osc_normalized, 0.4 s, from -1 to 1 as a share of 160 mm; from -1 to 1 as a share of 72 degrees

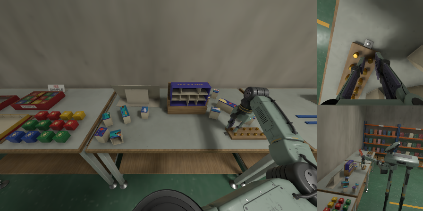R 747 -352 39, 0 0 -100, 83 55 0, 26. Base. Head 11 39. Camera 240 17 558, 76 15 -63, 20 -98 0

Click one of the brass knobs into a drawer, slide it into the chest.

[0.004, 0.001, -0.004, 0.000, 0.000, 0.000, 1.00, 0.000, 0.000, 0.000, 0.000, 0.000]
